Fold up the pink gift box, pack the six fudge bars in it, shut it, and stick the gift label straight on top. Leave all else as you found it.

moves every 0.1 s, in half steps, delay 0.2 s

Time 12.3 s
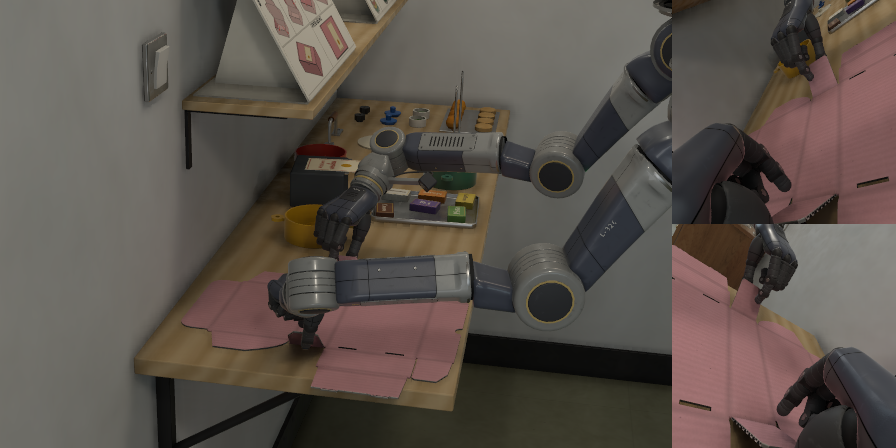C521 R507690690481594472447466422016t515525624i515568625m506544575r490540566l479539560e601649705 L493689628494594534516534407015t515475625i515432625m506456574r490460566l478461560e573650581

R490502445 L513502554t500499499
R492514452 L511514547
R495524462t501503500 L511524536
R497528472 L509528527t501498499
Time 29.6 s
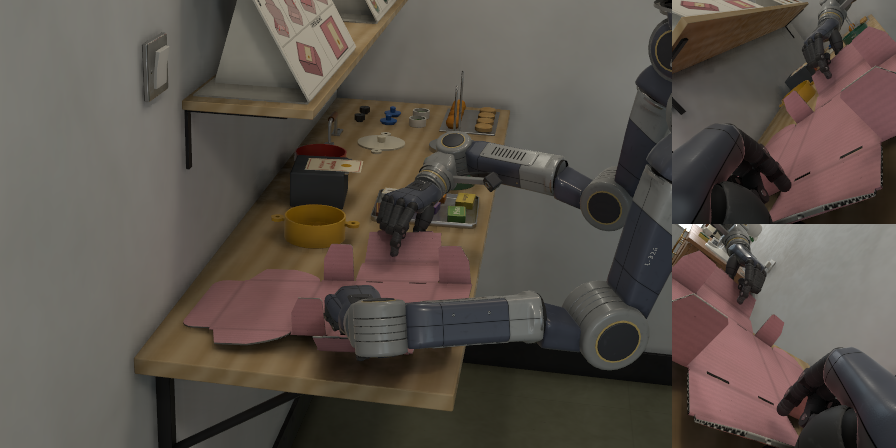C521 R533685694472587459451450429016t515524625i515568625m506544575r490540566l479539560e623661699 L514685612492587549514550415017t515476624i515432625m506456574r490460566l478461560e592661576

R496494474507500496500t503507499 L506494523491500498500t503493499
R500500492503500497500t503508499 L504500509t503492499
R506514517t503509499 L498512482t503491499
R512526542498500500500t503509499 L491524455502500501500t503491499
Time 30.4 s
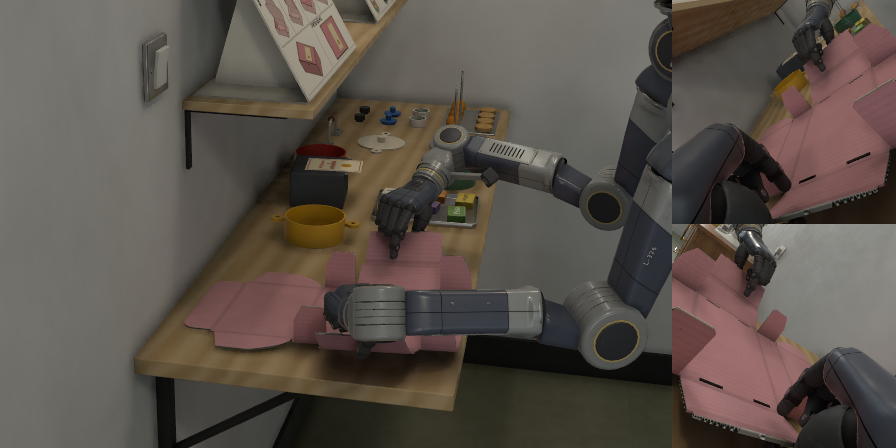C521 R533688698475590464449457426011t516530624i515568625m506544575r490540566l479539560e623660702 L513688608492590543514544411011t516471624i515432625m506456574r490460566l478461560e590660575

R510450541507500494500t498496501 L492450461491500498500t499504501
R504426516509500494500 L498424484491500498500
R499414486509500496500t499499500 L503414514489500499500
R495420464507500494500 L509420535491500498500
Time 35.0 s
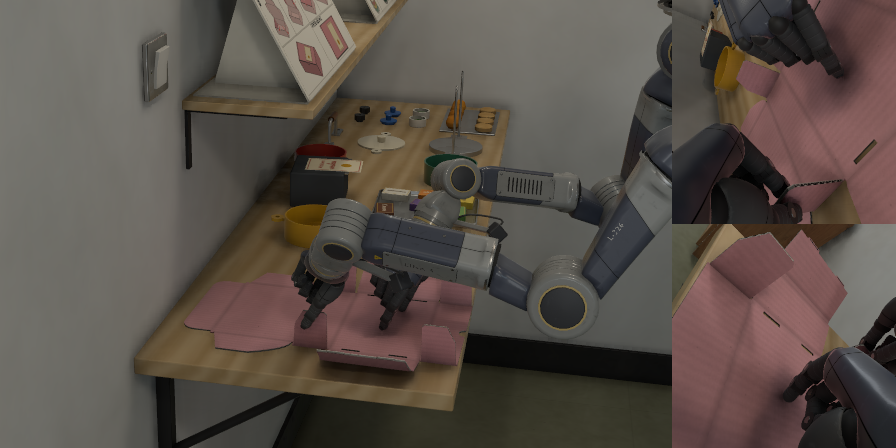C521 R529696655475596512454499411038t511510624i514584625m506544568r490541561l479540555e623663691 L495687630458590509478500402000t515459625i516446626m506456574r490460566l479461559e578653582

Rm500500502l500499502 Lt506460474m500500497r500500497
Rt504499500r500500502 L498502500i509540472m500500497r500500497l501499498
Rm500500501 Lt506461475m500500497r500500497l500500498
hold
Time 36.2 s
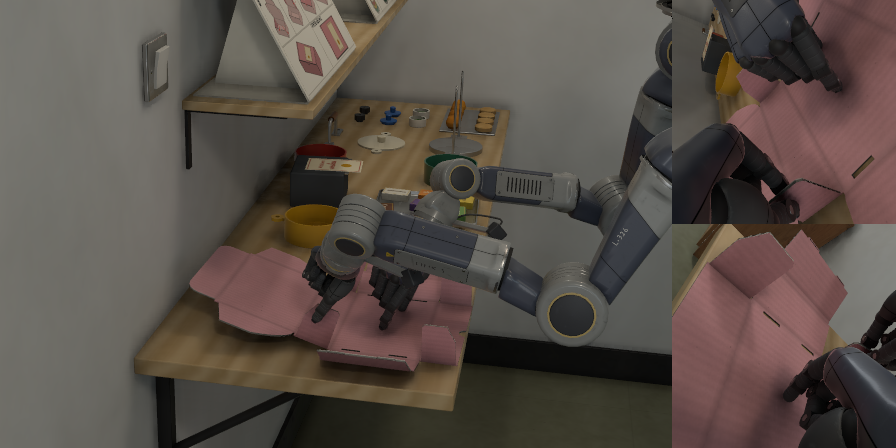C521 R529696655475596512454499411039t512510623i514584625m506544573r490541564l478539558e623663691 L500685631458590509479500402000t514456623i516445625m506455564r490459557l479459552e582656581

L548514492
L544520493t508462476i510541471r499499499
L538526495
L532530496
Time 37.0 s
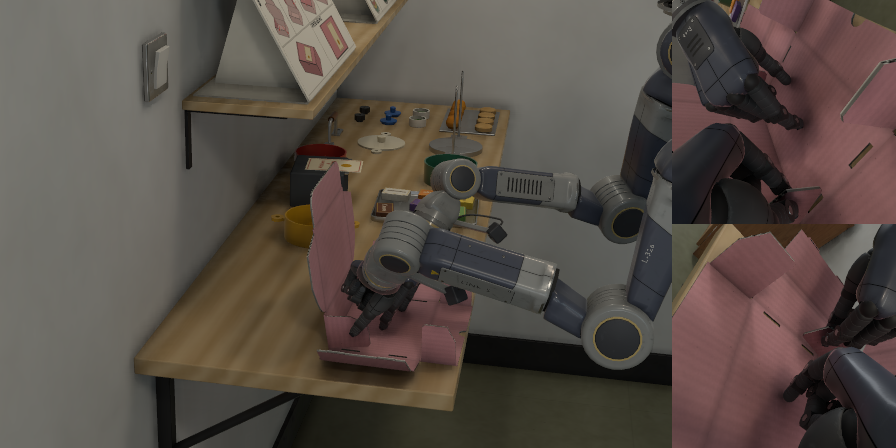C521 R529696655475596512454499411039t511510623i514584625m506544573r490541564l478539558e623663691 L514690627457590510479500402000t514456623i516445625m506454563r489458556l478459551e596662579

R502486508 L504532501t508461475i510540473r500499500
R499468506
R497472505t501498500i501501500m500500502r500500502l501500502
R500490502
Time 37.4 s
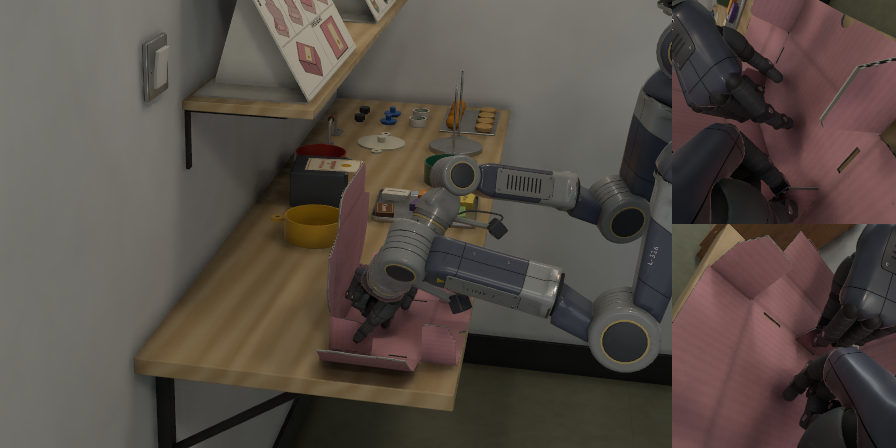C521 R529694655476596512454500411039t515510624i514584625m506544573r490541564l478539558e623663691 L515692627457589510479501402000t513456623i516445625m506454563r490457556l478459551e599663578

Ri500501500
hold
hold
hold
R496504501
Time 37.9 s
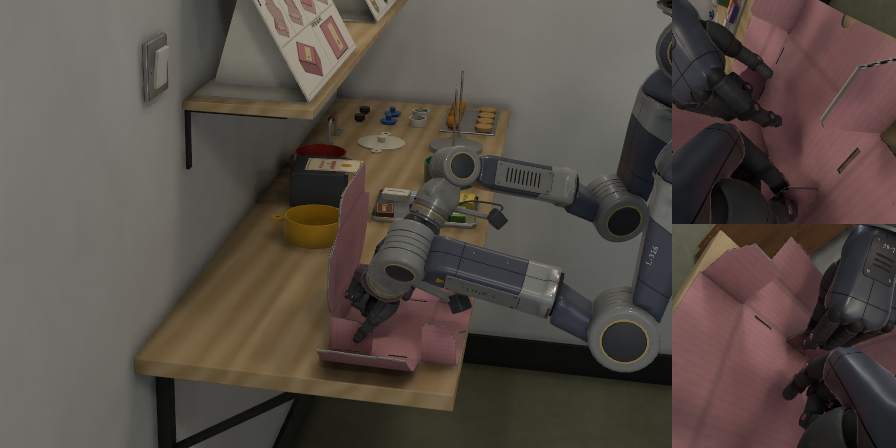C521 R530692656477597512454500411041t515508624i515585625m506544574r490541566l479539560e622662692 L515692627457590510479501402000t513456623i516445625m506454563r490457556l478459551e599663578

hold
hold
hold
R503482503493496496500t500508501i500493500
R508464508485494491500t500513501i500488500e488492517
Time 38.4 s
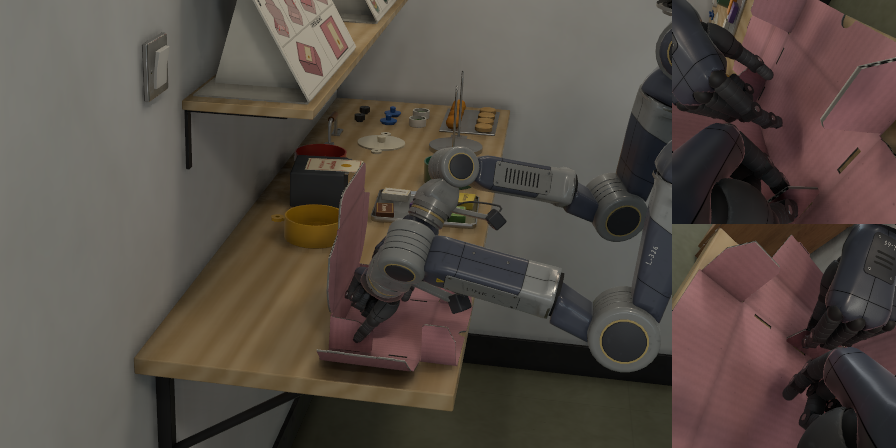C521 R529692656477597512454500411041t515508624i515585625m506544574r490541566l479539560e621662692 L515692627457590510479501402000t513456623i516445625m506454563r490457556l478459551e599663578

R514454513481494488500i500488500
R518452516478492487500t500509500i500488500
R526456522476488487500t500509500i500495500
R534466529476484487500t500503500i500494500
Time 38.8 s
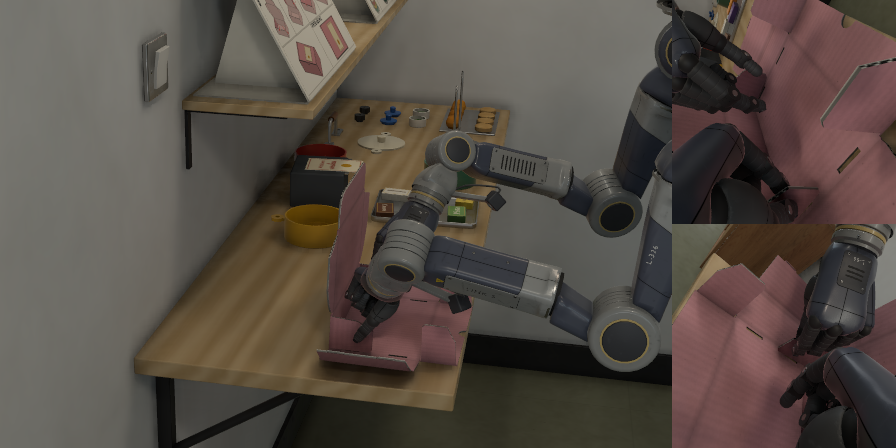C521 R532684657483599500457493410023t515520625i515574625m506544574r490541566l479539560e619661695 L515692628457590510479501402000t513456623i516445625m506454563r490457556l478459551e599663578

R539474534478482487500t500504500i500496500
R544476535478482487500t501505499i501493499m500500499l500500499
R545480542479484489500t501516496i502485496m500500497r500500497l500500498
R547488548482486492500t500501500i499500500m500500501r499500500l499500500
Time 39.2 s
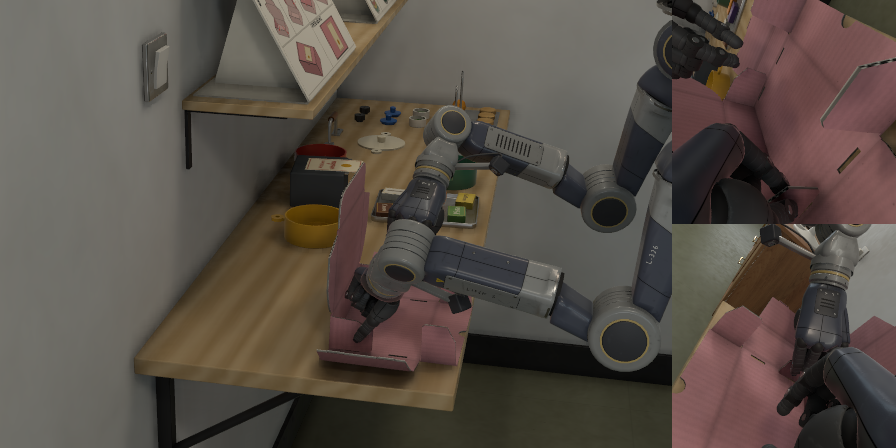C521 R540677663492598482467481408014t515526625i515567626m506544574r490541566l479539560e619660698 L515692628457590510479501402000t513456623i516445625m506454563r490457556l478459551e599663578

R543502549487488497500i499504501m500500501l500500501
R535516543492492500500l500500501
R519532526496496499500
R506542509t500499500
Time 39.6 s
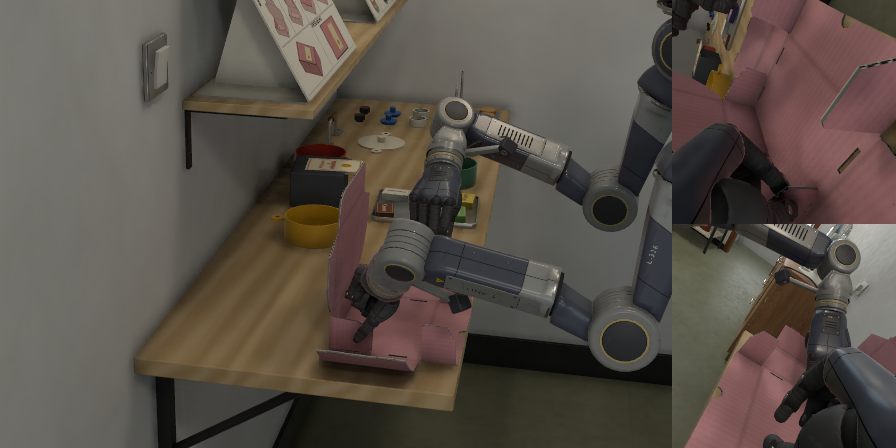C521 R549674671498595470475471408007t515531624i515563625m506543574r490540566l478539559e622661699 L515692628457590510479501402000t513456623i516445625m506454563r490457556l478459551e599663578

R500542500
R498532499
R498518500
hold
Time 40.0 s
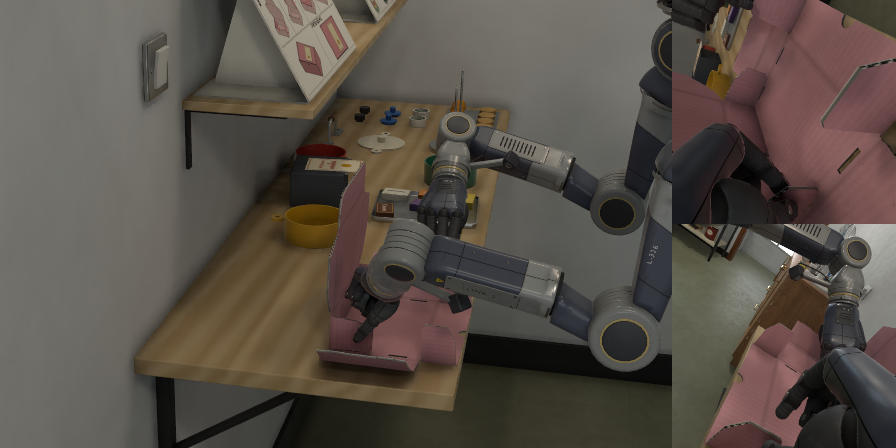C521 R552682675498595468476469408010t515529625i515564625m506544574r490541566l478539560e625662698 L515692628457590510479501402000t513456623i516445625m506454563r490457556l478459551e599663578

hold
hold
Rt500506500i500496500
hold
Ri500495500
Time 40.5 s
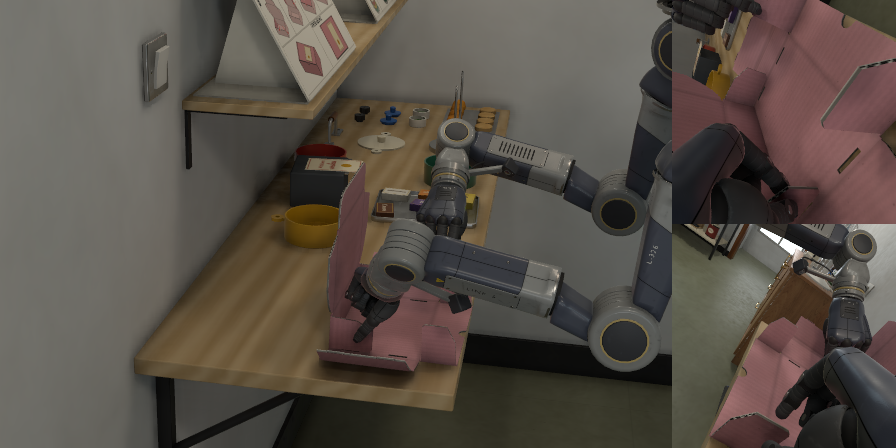C521 R552684675499595468476469408010t515529625i515564625m506544574r490541566l478539560e625662697 L515692628457590510479501402000t513456623i516445625m506454563r490457556l478459551e599663578

Rt500505500i501495500
Rt500505500i501495500
Rt500505500i501495500
Rt500505500i500495500
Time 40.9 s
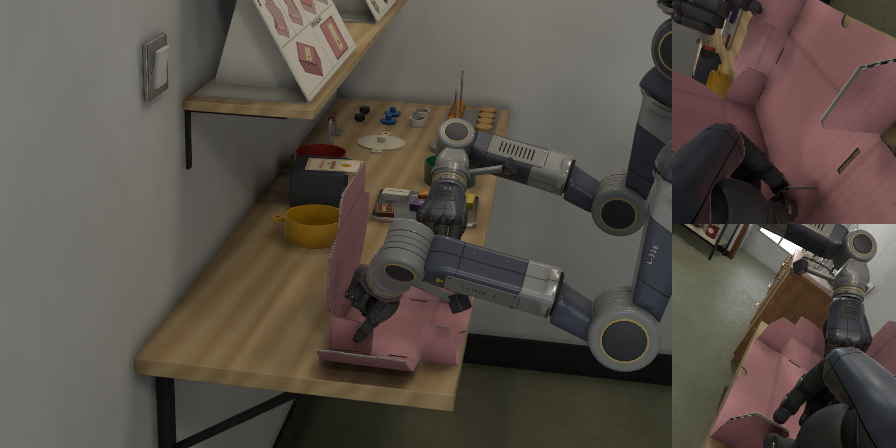C521 R552684675499595469476469408000t515536625i516558625m506543574r490541566l478539560e625662697 L515692628457590510479501402000t513456623i516445625m506454563r490457556l478459551e599663578

Rt500505500i500495500
Rt500508497i501492497
Rt503524489i505476488m500500497r500500498l501501498
Rt505538477i508463475r500500497
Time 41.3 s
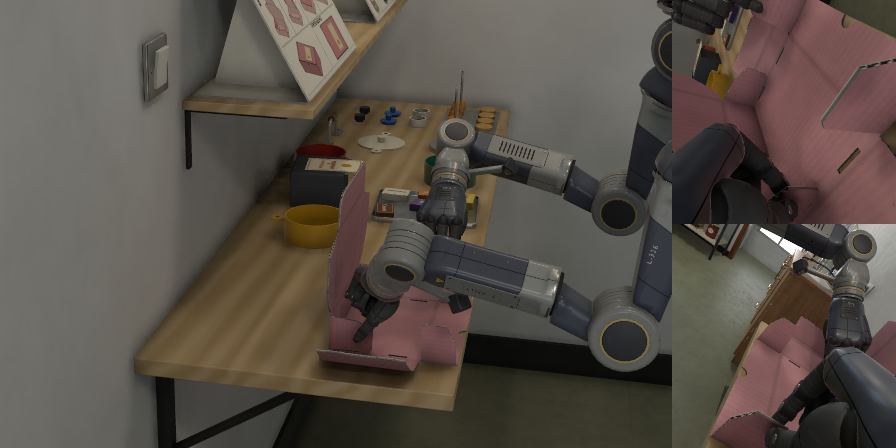C521 R552684675499595468476469408000t515540625i516554626m506543574r490541566l478539560e625662697 L515692628457590510479501402000t513456623i516445625m506454563r490457556l478459551e599663578

Rt506542473i509461472m500500497l501500497
Ri509460472m500500497r500500497l501500497
Rt506540474m500500497r500500497
R494500499t506539475i509459471m500500497l500500498
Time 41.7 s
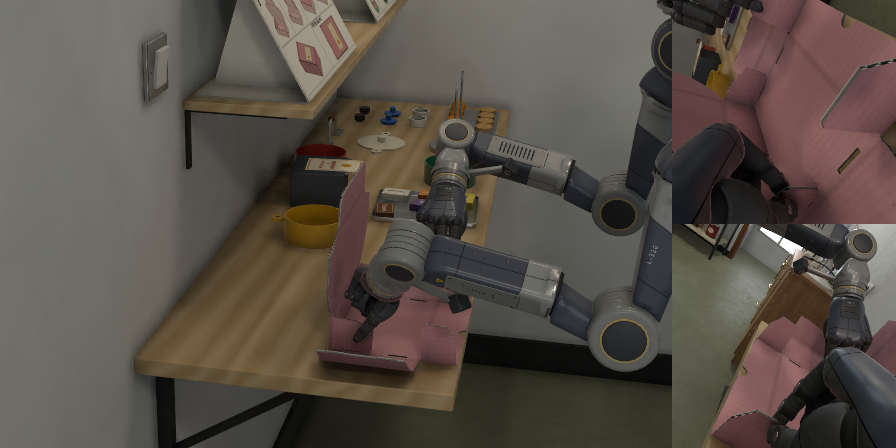C521 R552684675499595469476469408000t515543624i517553625m506544571r490541563l479540557e626662697 L515692628457590510479501402000t513456623i516445625m506454563r490457556l478459551e599663578

R484498500502500501500m500500497r500500497l500500498
R472500503507500502500
R462504505511502503500m500500497r500501497l500501498
R456510505511502503500
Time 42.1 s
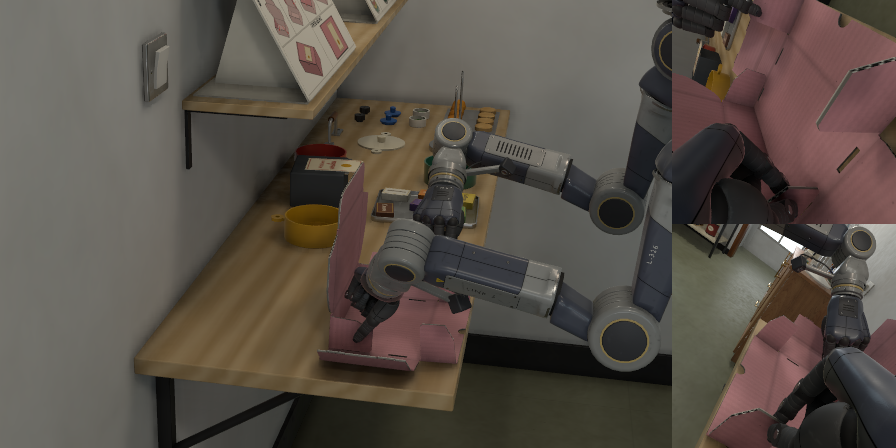C521 R550684675498595470476470408000t515543623i517554625m506544567r490540560l479540554e624662698 L515692628457589510479501402000t513456623i516445625m506454563r490457556l478459551e599663578

R458518504511502503500t506538476i509458470m500500497r500501498l500501498
R460530504513502503500t506536477m500501498r500501498
R464538505513502503500t506533479i510455468l500501499
R470540505511502503500t506528483m500501499r500501499l500501499
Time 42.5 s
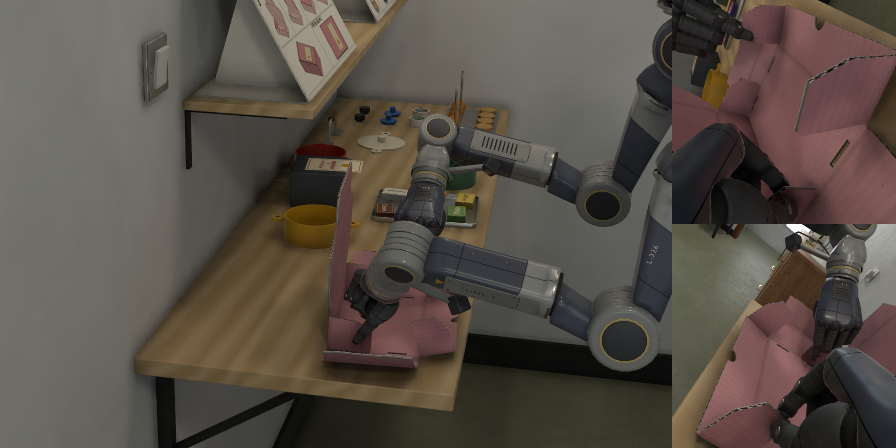C521 R541685676496597478476477406000t515548621i517558626m506544564r490541557l478541552e619659701 L515693627457590510479501402000t513456623i516445625m506454563r490457556l478459551e598663578

R481542505509502502500t507529481i510452470r500501499
R489544505507502502500
R497546503506500501500
R502548501506500499500
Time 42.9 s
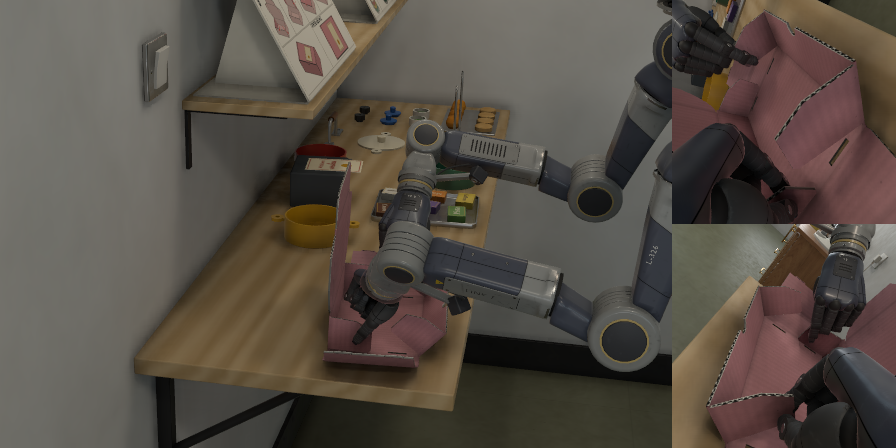C521 R535690677493599484475483405000t511554618i516561626m506545563r490542556l478542551e615658702 L514693627457590510479501402000t513456623i516445625m506454563r490457556l478459551e598663578

R505546503
R508540506
R510534508t511524484
hold
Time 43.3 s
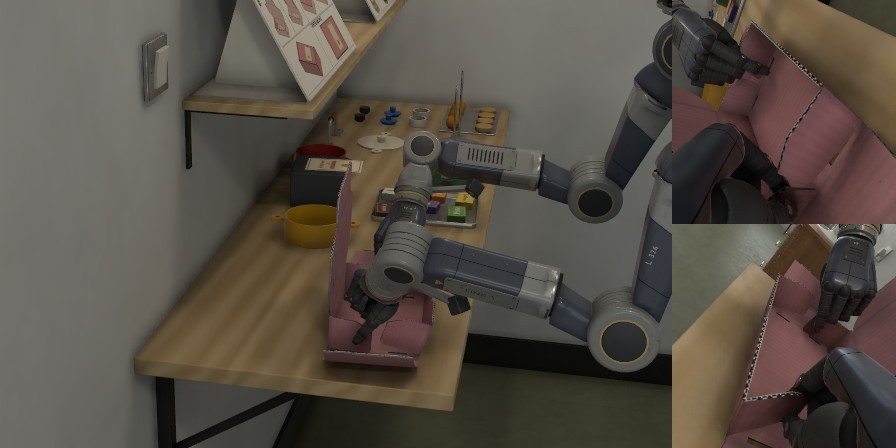C521 R533695676492599486475484405000t509557617i517561626m507547563r490543556l478542551e614658701 L515693627457590510479501402000t513455623i516444625m506454563r490457556l478459551e598663578

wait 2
Ri507456475r500498506l502499506
hold
Rr500498506l502498505
Rr500497504l502498504
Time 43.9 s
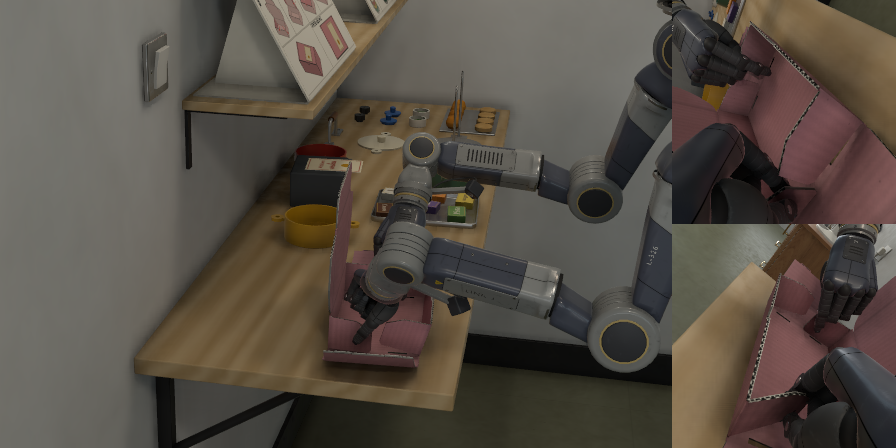C521 R533695676493599486474484405000t508557617i517561626m507547563r490542557l478541552e614658701 L515693627457590510479501402000t513455623i516444625m506454563r490457556l478459551e598663578

Rr500496504l502497503
Rr500496504l502498504
hold
hold
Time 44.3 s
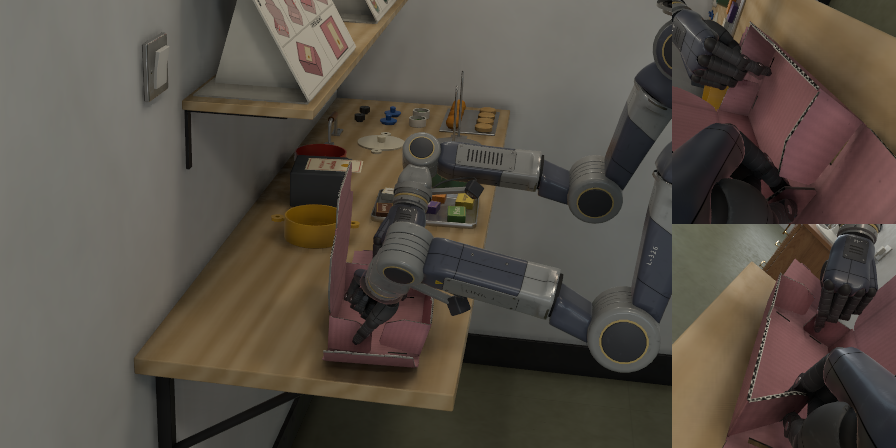C521 R533695676493599486474484405000t508557617i518561626m507547563r491538565l480538559e615658701 L515693627457590510479501402000t513455623i516444625m506454563r490457556l478459551e598663578

hold
R501512514502494500500
R492498516500490500500
R486496518500490502500r500497504l501497504
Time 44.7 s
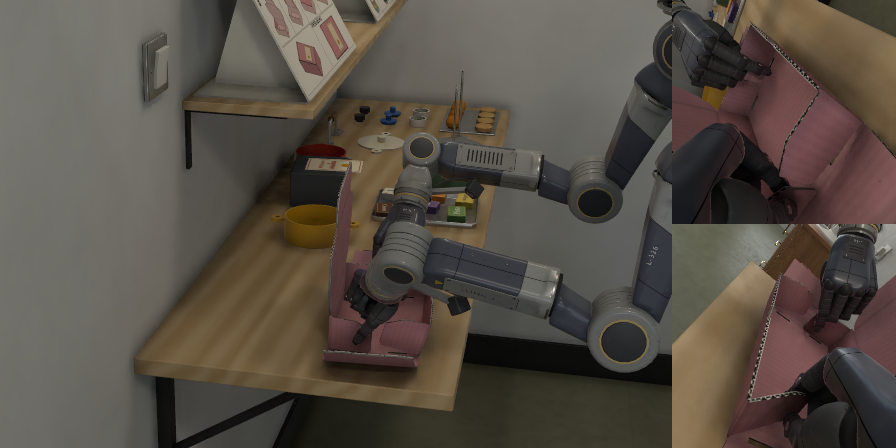C521 R533695676493599486475484405000t508557617i518561626m507547563r491536567l481537561e615658701 L515693627457590510479501402000t513455623i516444625m506454563r490457556l478459551e598663578

R485500514502490501500
R488506511504490501500r500497504l501498504
R492512510504490501500t511525483r500497504l501499504
R494518508r500498504l501499504
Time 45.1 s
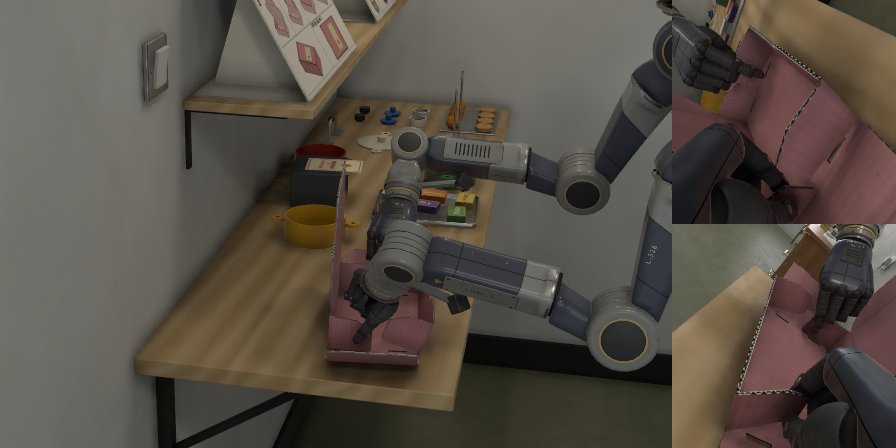C521 R530694679494599485481484403000t509556617i517561627m506546562r491533571l481534565e610655703 L515693628457590510479501402000t513455623i516444625m506454563r490457556l478459551e598663579

R496522507l501499504
R498528507
R499530504504498501500
R501530504
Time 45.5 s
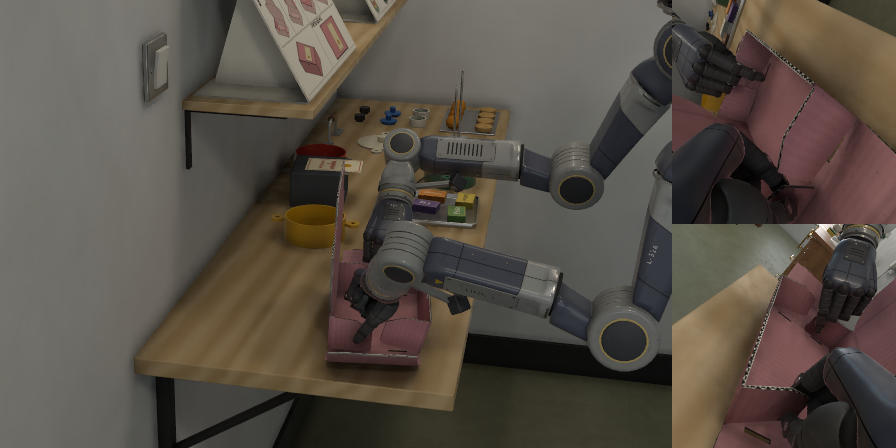C521 R529695679494599484484484403000t510556617i518562627m507546562r491531576l481532570e607653704 L515693628457590510479501402000t513455623i516444625m506454563r490457556l478459551e598663579

R503526505
hold
hold
R504516507t505513493i501475491m500499500
R504510507t500499500i500499500m500500501l500499500
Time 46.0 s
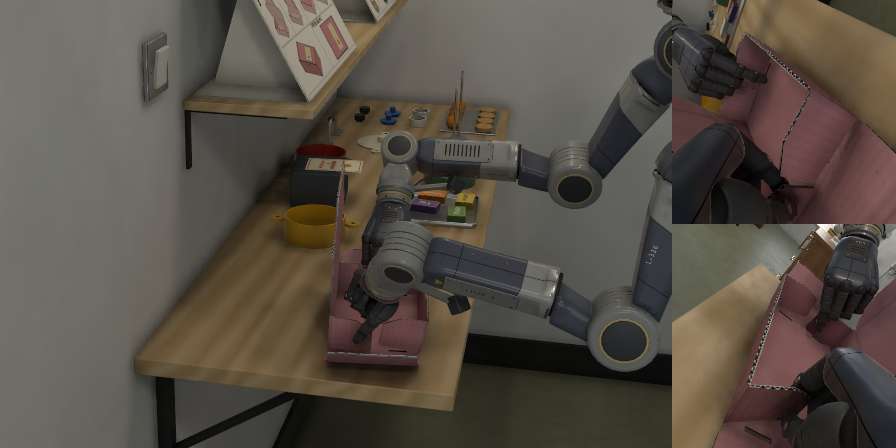C521 R529695679495599484485484402000t510556617i518562627m507547563r491531576l481532570e606652704 L515693628457590510479501402000t513455622i516444625m506454563r490457556l478459551e598663578

Rt500499500i500501500l500499500
R501510504502498501500t500498500i501502499l500501500
R496488507486492493500t500497500i500502499l500501500
R493464514470486487500t501486503i499506499m500499503r500501499l500502498
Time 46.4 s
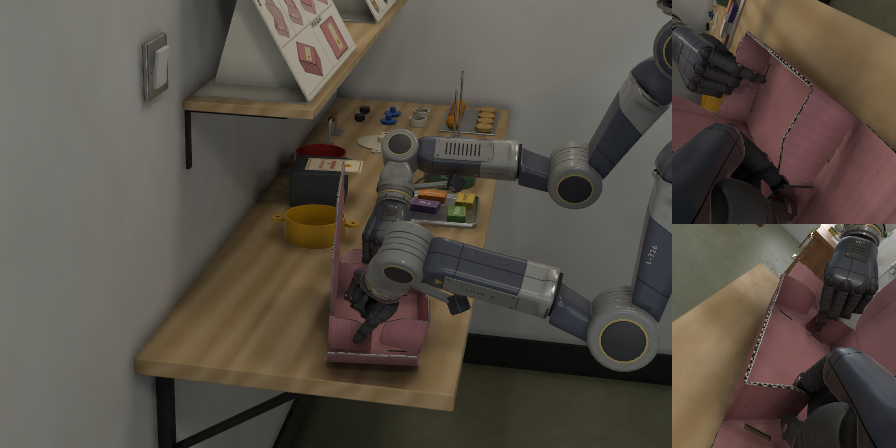C521 R529695680495599486485485402000t510555618i518565628m507547563r491531576l481531570e606653704 L515693628457590510479501402000t513455623i516444625m506454563r490457556l478459551e598663578

R506452515475488490500t503481505i498502499m500500504r500505494l499503494
R523456511486494495500t504482505i498499499m499498507r499506493l499505493
R522474505t503488503m499498507r499504496l500503496
Rt502493502i499498500m499498506r500502498l500502498
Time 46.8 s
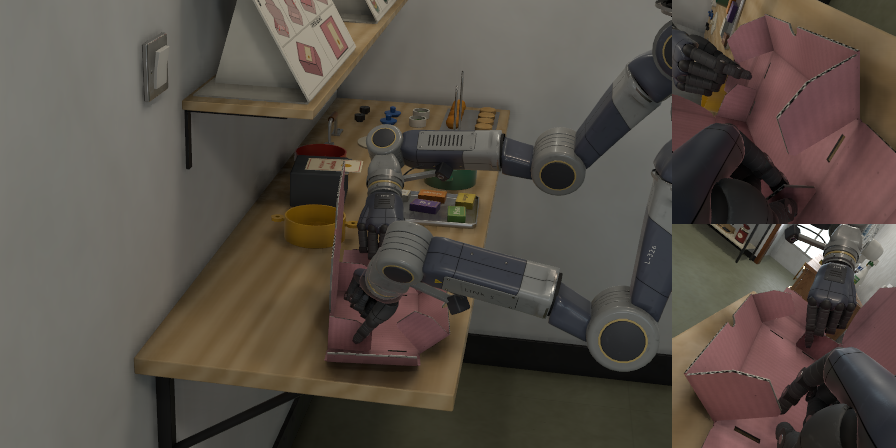C521 R529689682503596471491471405000t511543621i517569626m507546566r491533574l480534567e600647707 L514693628457590510479501402000t514455623i516444625m506454563r490457556l478459551e598663578

R502500500t501495501
Rm500500502
Rt501504501i500495500r499503498l500502498
R508498498i500494500
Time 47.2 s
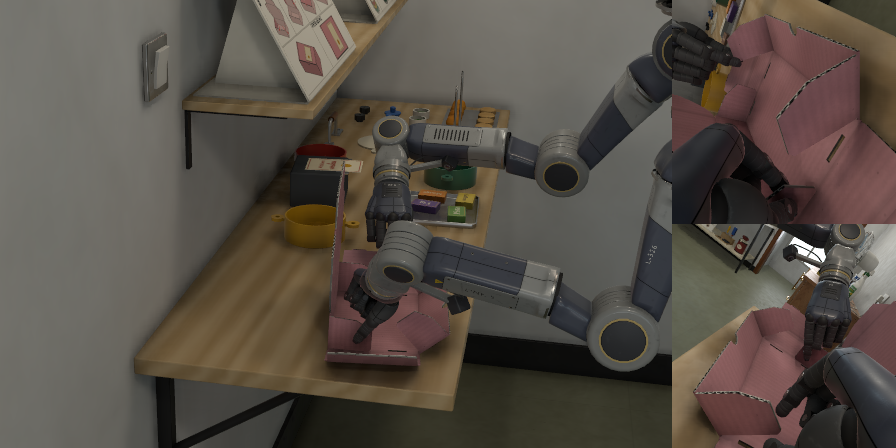C521 R532686683503595469491469405010t514530624i516566626m506544573r491537568l479537562e602648707 L514693628457590510479501402000t513455623i516444625m506454563r490457556l478459551e598663578

R516496496i500494500e514506505
R512496497t500506500i500494500e510504506
Rt500506500i501494500
Rt500506500i501493500
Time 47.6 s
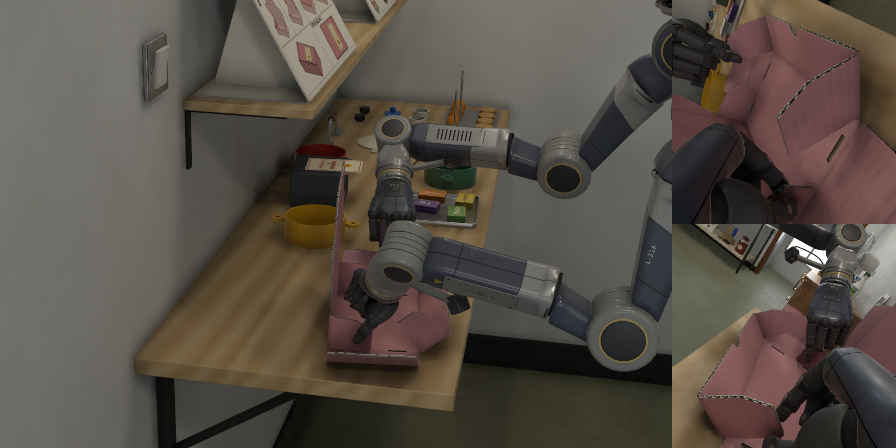C521 R533685682504595469491469405004t515533625i516561626m506544574r490540567l479539560e603649708 L514693628457590510479501402000t513455623i516444625m506454563r490457556l478459551e599663578

Rt500506499i501493499
Rt501514495i502485495m500500499r500500499l500500499
R500502498t504530485i506471484m500500497r500500497l500500497
R489508499505500503500t506543473i509460471
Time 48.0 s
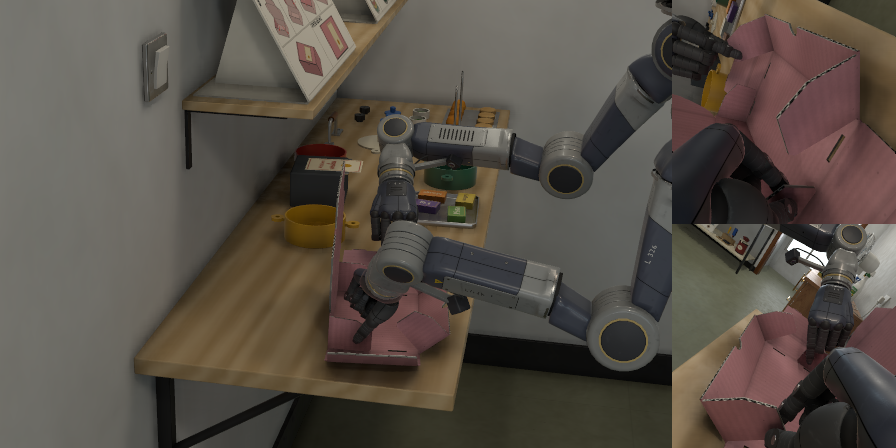C521 R534685682504595469491469405000t515539625i516555626m506544574r490540566l479539560e604649708 L514693628457590510479501402000t513455623i516444625m506454563r490457556l478459551e599663578

R481516497512502505500i510459471m500500497r500500497l501500497
R479522497514502505500m500500497r500500497l501501498
R479524497514502505500i510458470m500500497l501501498
R481526497512502507500t505538476m500500497r500500497l500500498
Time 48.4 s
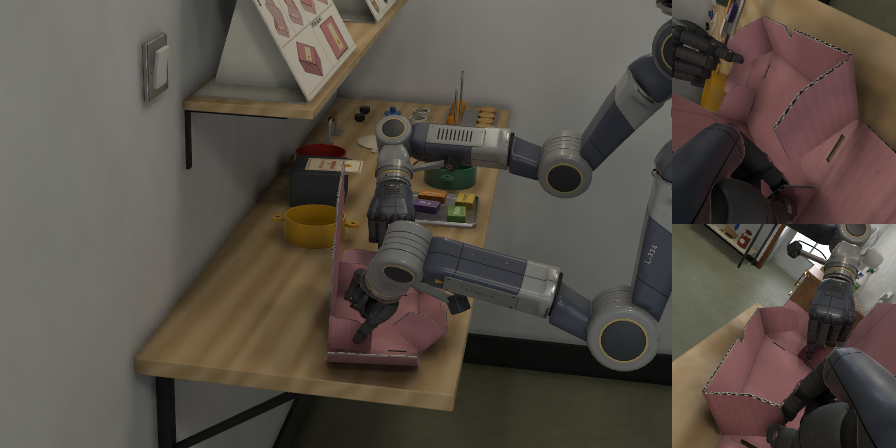C521 R532687682502596473491473404000t516543624i516554626m506544571r490540563l479539557e603649708 L515693628457590510479501402000t513455623i516444625m506454563r490457556l478459551e599663578

R484528496512502507500m500500497l500500498
R489532497512502507500m500500497r500501497l500500498
R493534498512502505500
R498536499i510456469m500500497r500501498l500501498
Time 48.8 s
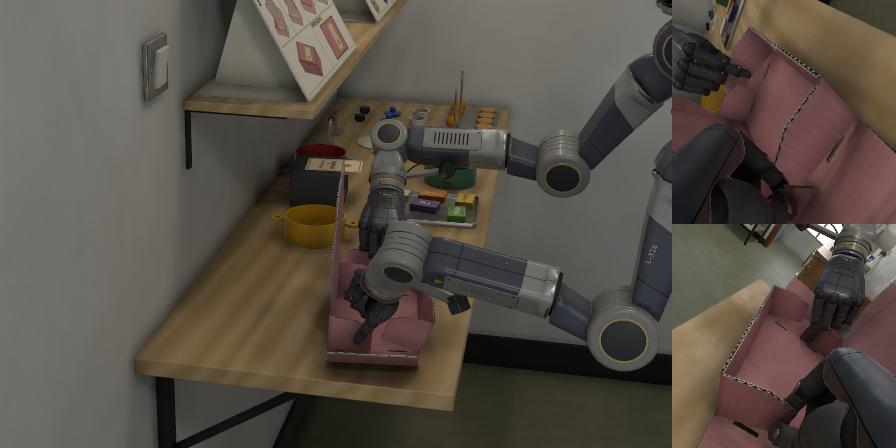C521 R527691682498598481491481402000t515544623i516555626m506544567r490540560l479540554e602648707 L515693628457590510479501402000t513455623i516444625m506454563r490457556l478459551e598663578

R502534500
R504524499
Rt507535478m500501499r500501499l500501499
hold
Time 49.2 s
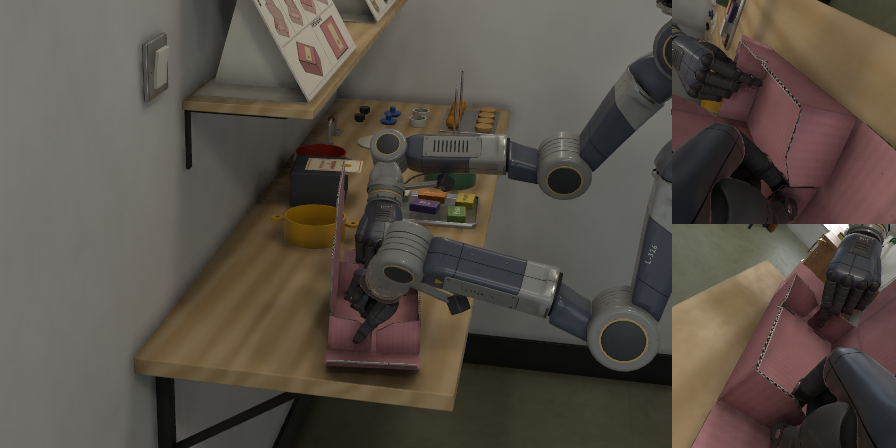C521 R526696682495599486490485402000t514545622i516555626m506544564r490541558l478541552e602649706 L515693628457590510479501402000t513455623i516444625m506454563r490457556l478459551e598663578

hold
Ri508462476r500498506l502499506
hold
Rr500498506l502498505
Rr500497504l501498504
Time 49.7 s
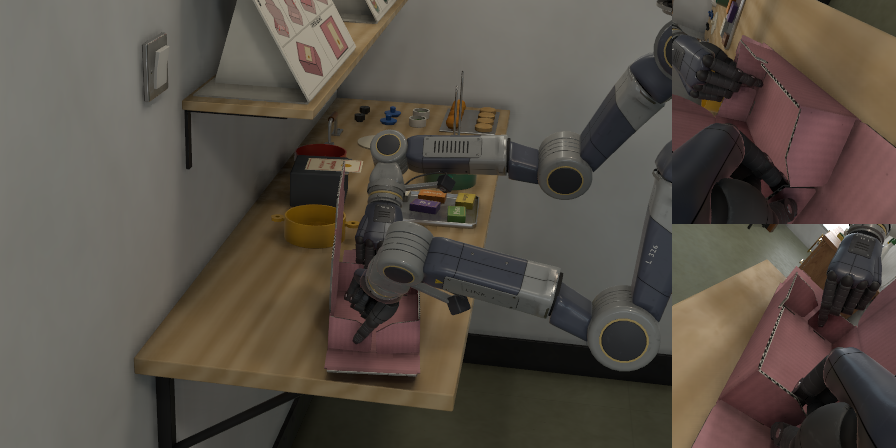C521 R526696682495599486490485402000t514546622i516556626m506545563r490541558l478541552e602649706 L515693628457590510479501402000t513455623i516444625m506454563r490457556l478459551e598663578

Rr500497504l502497503
Rr500496504l502498503
hold
Rr500497504l500498504
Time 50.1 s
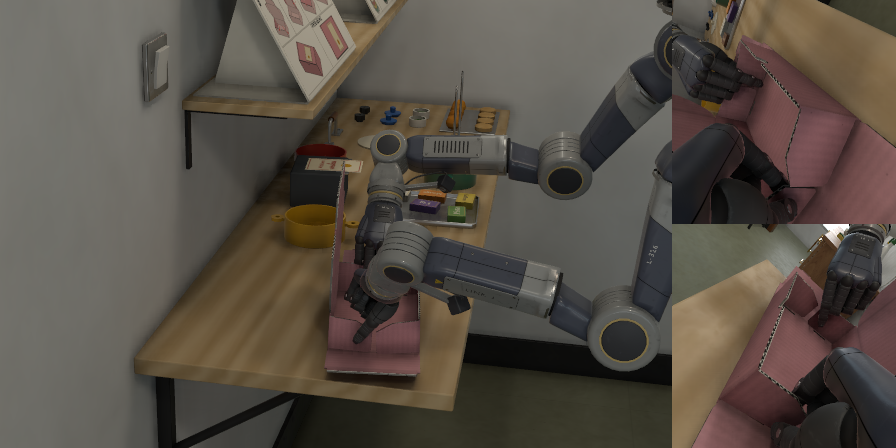C521 R526696682494599486490485402000t514546622i516556626m506545563r490537566l480538559e602649706 L515693628457590510479501402000t513455623i516444625m506454563r490457556l478459551e598663578

Rr499497504l500498504
Rr499497505l501498504
Rr499498506l502498504
Rr500499507l502498504
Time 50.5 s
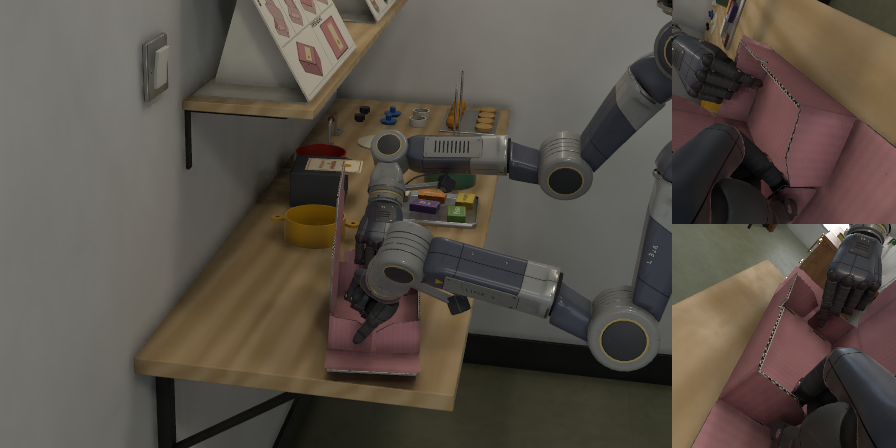C521 R526696682494599486491485402000t514546622i516556626m506545563r491533569l480535563e602649706 L515693628457590510479501402000t513455623i516444625m506454563r490457556l478459551e598663578

Rr500501508l502499504
hold
Lt506471483i507534481
Lt502489496i502512496
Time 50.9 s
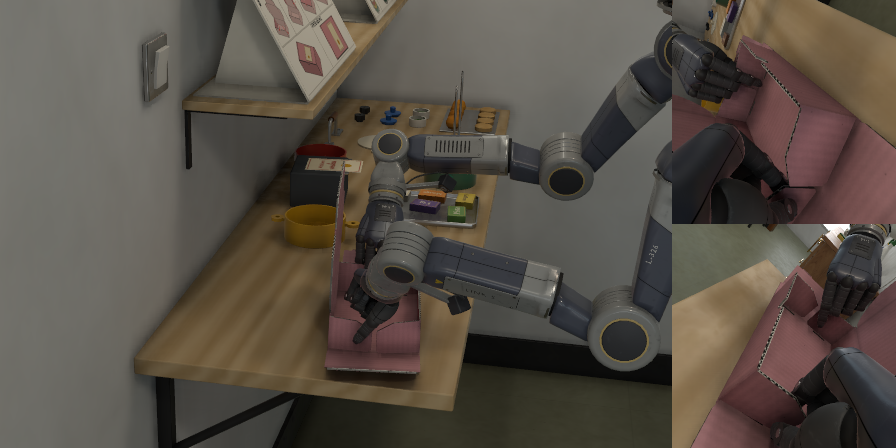C521 R526696682493599486491485401000t514545622i516556626m506545563r491530573l481533567e602649706 L515693628457590510479501402000t513455623i516444625m506454563r490457556l478459551e598663578

Lt500501500i500499500
Lt501502500i500498500
Lt501503500i500497500
Lt501503500i500497500
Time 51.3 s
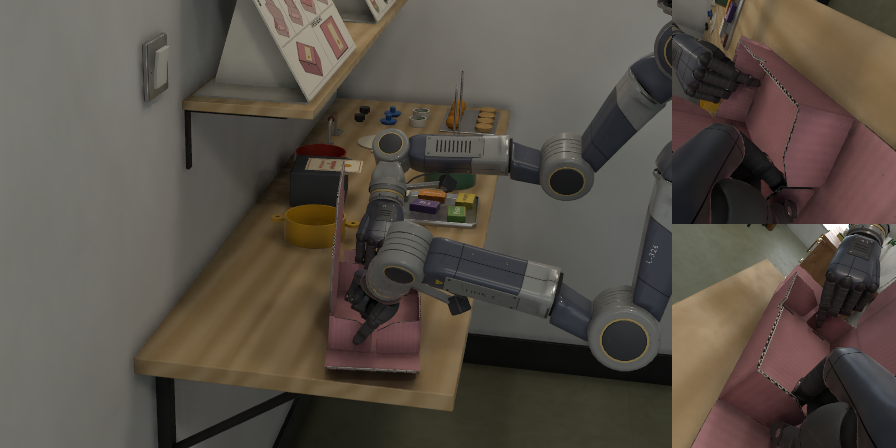C521 R526696682493599486491485402000t514545622i516556626m506545563r491531574l481533568e603650706 L515694628458590510478500402000t512456623i516442626m506454563r490457556l478459551e598663578

Lt501513500i499490499m500501505r500502503l500500503
Lt501512501i499493499m500500504r500503504l500501503
Lt501510501i499497500m500500505r500502507l501502506
Lt501505501m500500503l500501503
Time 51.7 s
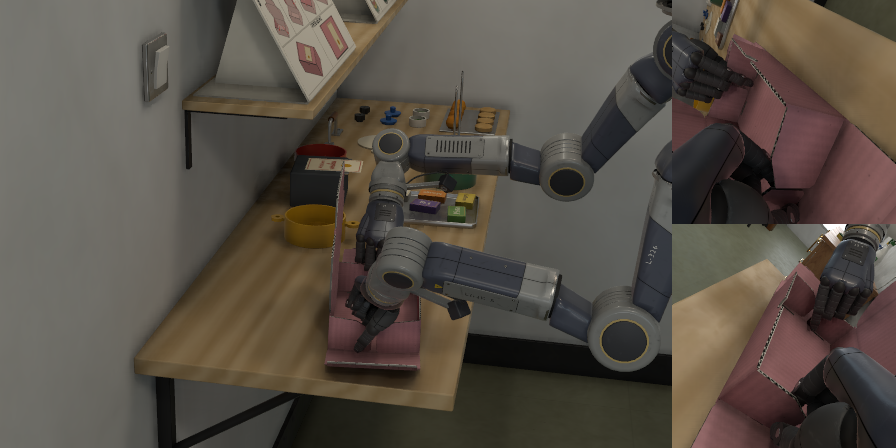C521 R526696682493599486491485402000t514545622i516556626m506545563r491531573l481533568e603650706 L515696627459591509478500402000t514462623i516437626m507455564r490458557l478459552e599663578

L498500499t501504501m500503507r500500504l500500503
L496490499t501504501m499502507l500500502
L494476499t501502501m499501507r500500502
L494458499
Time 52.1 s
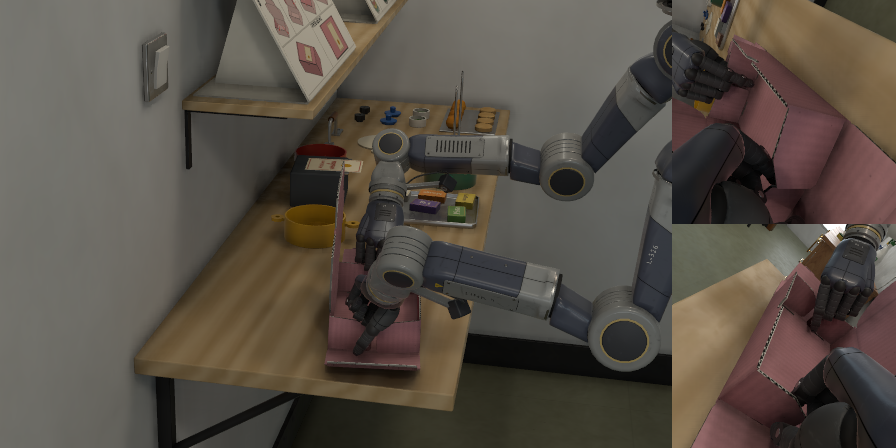C521 R526696682493599486491485402000t514545622i516556626m506545563r491531574l481533568e603650706 L515695627458590509478500402011t514471624i515434626m507456569r490460564l478460557e599663578

L498440500t500499500m500499500l501500501
L500426500
L500424498501498498500
L499448486507484488500l500501501
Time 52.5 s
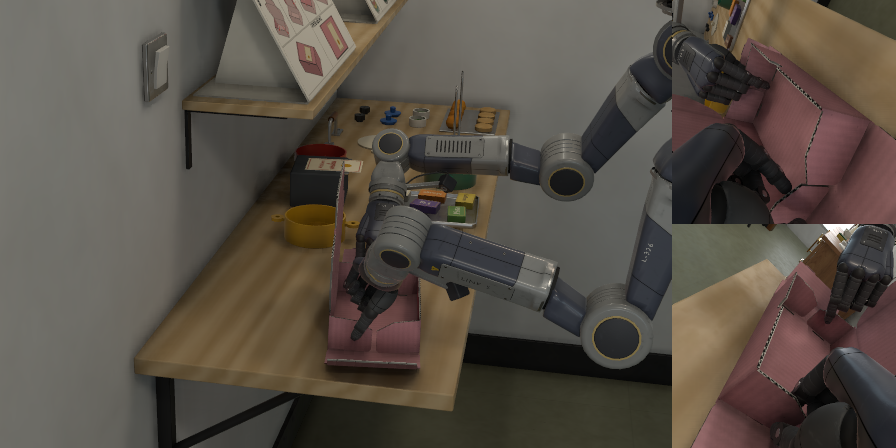C521 R526696682493599486491485402000t514545622i516556626m506545563r491531573l481533568e603650706 L514686627458590509478500402012t515473625i515434626m506457576r490460566l478460559e596662579

L497476472513470478500
L498490466516464473500
L497494464518462473500
L497494464518462473500
